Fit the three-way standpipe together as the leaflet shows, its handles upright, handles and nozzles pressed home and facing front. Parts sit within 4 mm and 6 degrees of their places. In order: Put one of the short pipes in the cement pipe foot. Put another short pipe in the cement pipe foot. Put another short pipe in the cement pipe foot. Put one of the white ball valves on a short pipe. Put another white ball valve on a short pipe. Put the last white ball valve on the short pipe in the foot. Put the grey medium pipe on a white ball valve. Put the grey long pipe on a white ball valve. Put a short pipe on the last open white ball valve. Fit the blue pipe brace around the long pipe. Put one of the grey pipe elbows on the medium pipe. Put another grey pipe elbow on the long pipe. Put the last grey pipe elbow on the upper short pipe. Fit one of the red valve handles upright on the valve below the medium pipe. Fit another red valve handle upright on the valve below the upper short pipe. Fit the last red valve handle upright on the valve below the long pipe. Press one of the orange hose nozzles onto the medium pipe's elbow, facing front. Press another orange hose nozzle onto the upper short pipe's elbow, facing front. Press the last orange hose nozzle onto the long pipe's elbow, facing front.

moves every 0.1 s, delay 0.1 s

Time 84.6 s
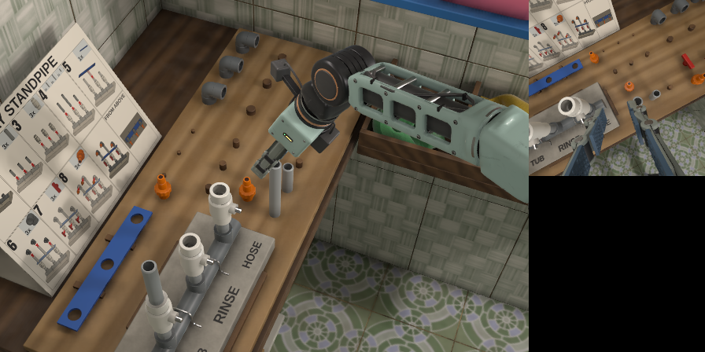C551 R510732448467591526561499579038e588651362

R508510515
R503504505
hold
hold
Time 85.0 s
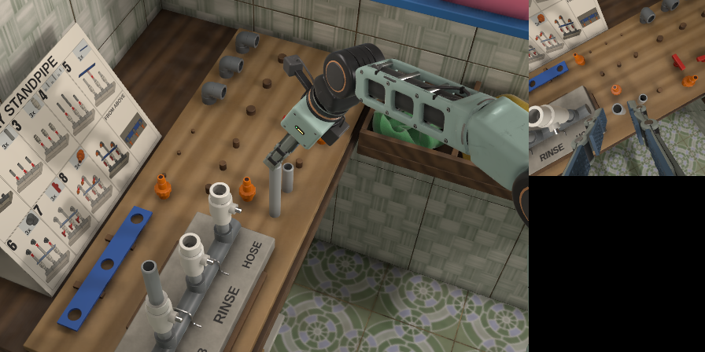C551 R514738455467591526562500579038e586652366

R500500500
R499505501
R498515501
R496523502e489503504
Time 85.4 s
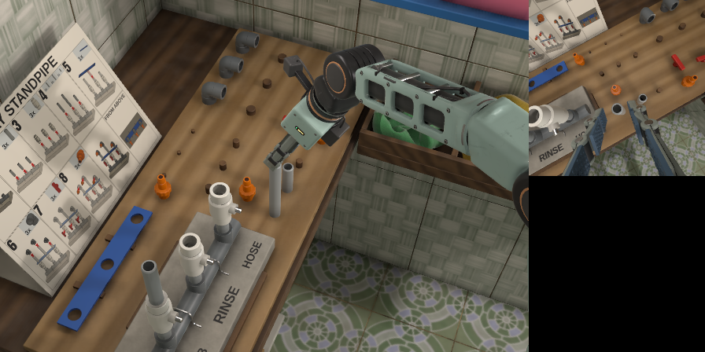C551 R514738455467591527562499578038e585652366

R495525504
R494522503
R497517503
R498509501
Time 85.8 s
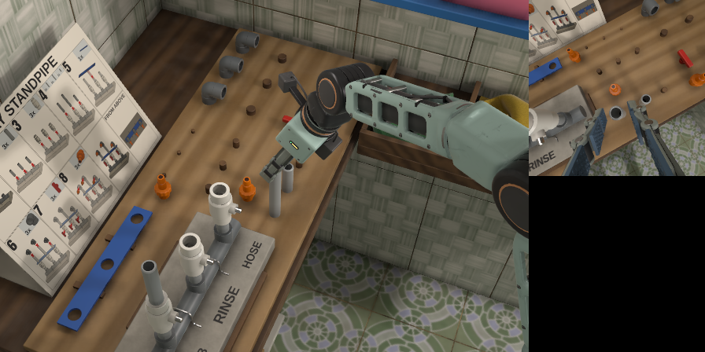C551 R512748456467591526562500579038e581654369

hold
hold
R500500500500501500462
hold
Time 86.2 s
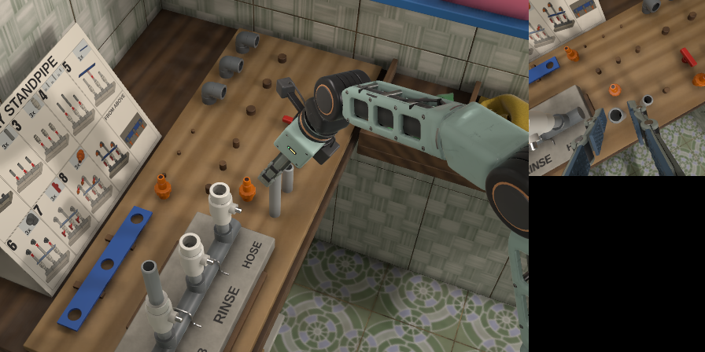C551 R512751456467591527562500578038e580655370

R500500500500500500500
hold
hold
hold
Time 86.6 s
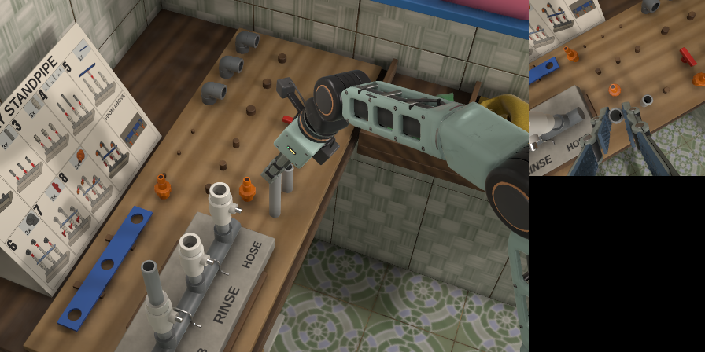C551 R512751456467591527562500578021e580655370

hold
hold
R500485500
R500469499
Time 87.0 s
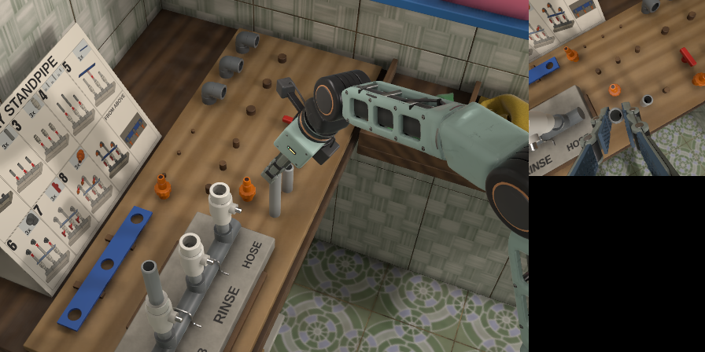C551 R512751456467591527562500578020e580655370

R500457494
R499454487
R499453478
R498454471
